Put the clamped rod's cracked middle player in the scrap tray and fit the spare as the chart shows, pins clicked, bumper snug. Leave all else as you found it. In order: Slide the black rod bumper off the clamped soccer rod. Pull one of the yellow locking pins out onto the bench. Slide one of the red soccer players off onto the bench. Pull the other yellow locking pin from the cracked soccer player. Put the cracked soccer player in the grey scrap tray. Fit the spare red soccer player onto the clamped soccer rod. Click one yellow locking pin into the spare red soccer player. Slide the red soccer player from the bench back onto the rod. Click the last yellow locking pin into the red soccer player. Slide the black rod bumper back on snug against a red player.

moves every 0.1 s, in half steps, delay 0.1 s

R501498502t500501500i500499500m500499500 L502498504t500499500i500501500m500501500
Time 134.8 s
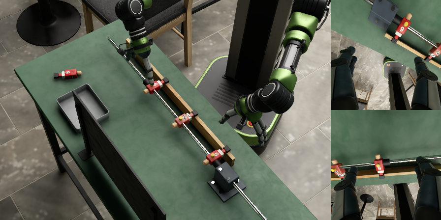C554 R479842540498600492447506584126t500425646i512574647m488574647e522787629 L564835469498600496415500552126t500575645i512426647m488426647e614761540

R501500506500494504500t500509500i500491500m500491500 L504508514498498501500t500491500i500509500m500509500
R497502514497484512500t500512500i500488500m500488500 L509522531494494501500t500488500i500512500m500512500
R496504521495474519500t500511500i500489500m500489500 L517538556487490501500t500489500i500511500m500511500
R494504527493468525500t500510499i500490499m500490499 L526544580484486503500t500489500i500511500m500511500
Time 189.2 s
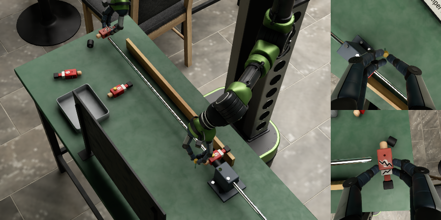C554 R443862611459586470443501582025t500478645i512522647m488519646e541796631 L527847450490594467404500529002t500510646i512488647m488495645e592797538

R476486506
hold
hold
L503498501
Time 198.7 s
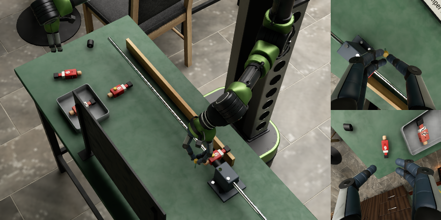C554 R402831561500600500515500401042t500470645i512529647m488529647e476766592 L527847450490594467404500530002t500510646i512488647m488495645e592798538

R503532501e497530497 Le498536494
R501538502e497536497 Le495542493
R501542502e497540497 Le494546492
R501546502e497544497 Le493550490
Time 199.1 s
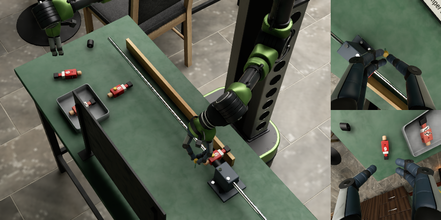C554 R402837561500600500515500401042t500470645i512529647m488529647e476772592 L527847450490594467404500530002t500510646i512488647m488495645e592803538

R503550501e497548497 Le493552490
R503552503e497550497 Le493552488
R503552503e497548497 Le492552486
R502552504e497546497 Le492552486
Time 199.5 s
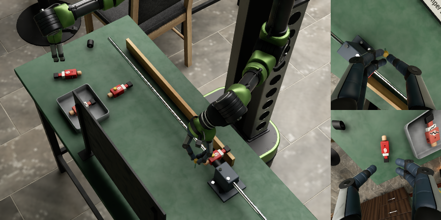C554 R402845561500600500515500401042t500470645i512529647m488529647e476781592 L527847450490594467404500530002t500510646i512488647m488495645e592812537

R501552502e497546497 Le491552484
R501550502e497548497 Le490552482
R503548501e497550497 Le490552481
R503544501e498546496 Le490548481
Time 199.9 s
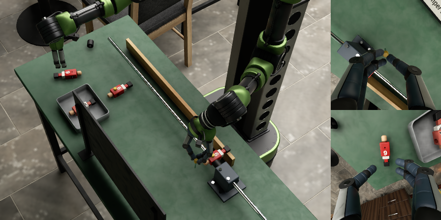C554 R402855561500600500515500401042t500470645i512529647m488529647e476789592 L527847450490594467404500529002t500510646i512488647m488495645e590821535

R503538501e497540497 L503500501e490542482
R503532501e497532497 Le491534484
R502526504e497524497 Le492528486
R502520504e497518497
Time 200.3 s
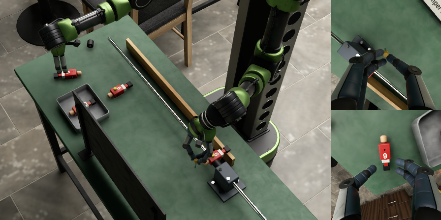C554 R402862561500600500515500401042t500470645i512529647m488529647e476797592 L527847450490594467404500529002t500510646i512488647m488495645e589828532

R502514504e497512497 L501500502
hold
hold
hold
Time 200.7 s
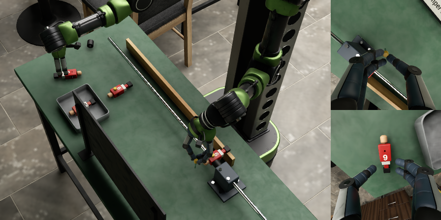C554 R402865561500600500515500401042t500470645i512529647m488529647e476800592 L527847450490594467404500529002t500510646i512488647m488495645e588831531

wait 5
R503512501
R503524503
R505536502
R505540502501500502500
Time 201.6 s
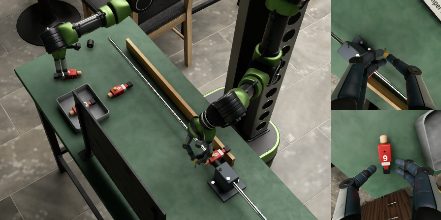C554 R402867561500600500515500401042t500470645i512529647m488529647e476800592 L527847450490594467404500529002t500510646i512488647m488495645e588831531

R505540502
R505534502
R505522502
hold
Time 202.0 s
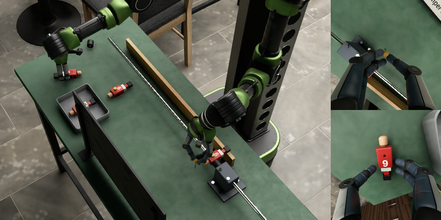C554 R402874561500600500515500401042t500470645i512529647m488529647e475800592 L527847450490594467404500529002t500510646i512488647m488495645e588831531

R503502503
Rt500504500i500496500m500495500
Rt500512500i500488500m500488500
Ri500488500m500488500
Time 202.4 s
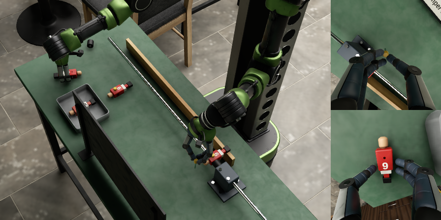C554 R403875561500600500515500401041t500471645i512529647m488529647e475800592 L527847450490594467404500529002t500510646i512488647m488495645e588831531

Ri500492500m500492500
Rt500502499i500497499m500499499
Rt500507497i500494497m500496498
Rt500512495i500490496m500493497
Rt500511495m500493497
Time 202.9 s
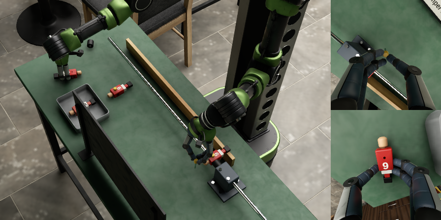C554 R403875561500600500515500401027t500478646i512523647m488520647e475800592 L527847450490594467404500529002t500510646i512488647m488495645e588831531

Rt500513496i500488497m500490497
Rt500512496i500487496
hold
hold
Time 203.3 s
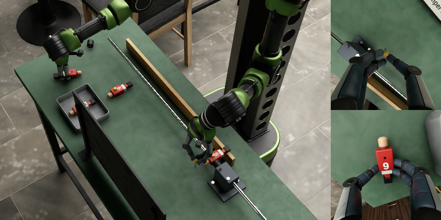C554 R403875561500600500515500401025t500479645i512522647m488520646e475800592 L527847450490594467404500529002t500510646i512488647m488495645e588831531

R503496501
R503492501 L501500502
R501486502e494480496 Le502488504
R501480502e494470496 Le503480507
R501472502e492462497 L503500501e506472508
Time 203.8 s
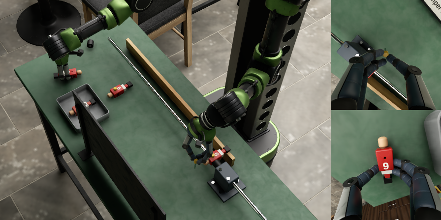C554 R403874561500600500515500401025t500479645i512522647m488520646e476799592 L527847450490594467404500529002t500510646i512488647m488495645e588831531

R503468503e495460498 Le507468510
R503460503e495456498 Le507464512
R503456503e495450498 Le507458512
R503450503e495446498 Le507454512
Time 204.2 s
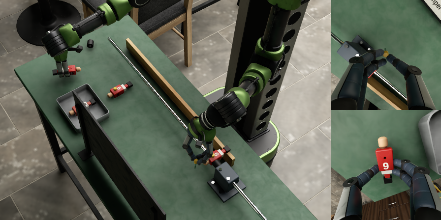C554 R403868561500600500515500401025t500479645i512522647m488520646e475794591 L527847450490594467404500529002t500510646i512488647m488495645e589826533

R503448503e495444498 Le507452512
R503444501e495442498 Le507448512
R503444501e494440496 Le507448510
R501444502e494438496 Le506446508
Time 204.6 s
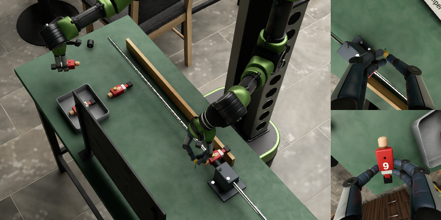C554 R403860561500600500515500401025t500479645i512522647m488520646e475785592 L527847450490594467404500529002t500510646i512488647m488495645e591817535

R502444504e494438496 Le506446508
R502444504e495440498 Le503446507
R503446503e495442498 Le502450506
R503450503e495446498 Le502454504
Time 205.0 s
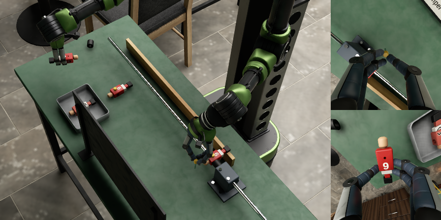C554 R402850561500600500515500401025t500479645i512522647m488520646e475776591 L527847450490594467404500529002t500510646i512488647m488495645e592808537

R503456501e494452496 Le501458502
R503460501e494456496 L501496502e501464502
R503466501e494462496 Le500470500
R503472503e495470498
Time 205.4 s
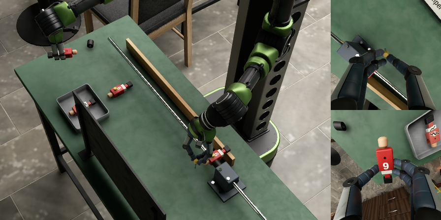C554 R403843561500600500515500401025t500479645i512522647m488520646e475768591 L527847450490594467404500529002t500510646i512488647m488495645e592800538

R503480503e495478498
R503486503
hold
hold
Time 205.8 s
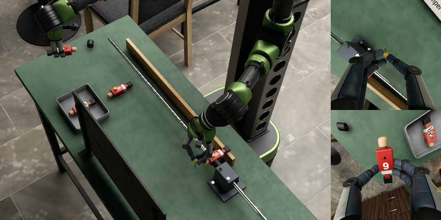C554 R403840561500600500515500401025t500479645i512522647m488520646e475765592 L527847450490594467404500529002t500510646i512488647m488495645e592797538

hold
R503496507495512504500
R505496513489524511500
R510494519482540519500
R514492527475552524500
